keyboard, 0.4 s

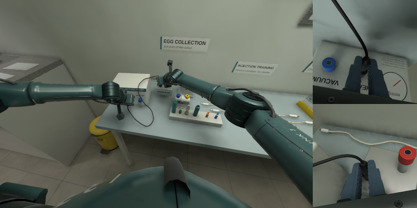R 30 387 625, -30 57 77, 94 1 35, 12. L -157 418 444, 4 82 58, -100 -1 8, 12. Base. Camera 487, 0 69 72, 100 0 0

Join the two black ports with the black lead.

R> a1 r14 w2 i2 j1 x11 L> r3 w11 i1 x11
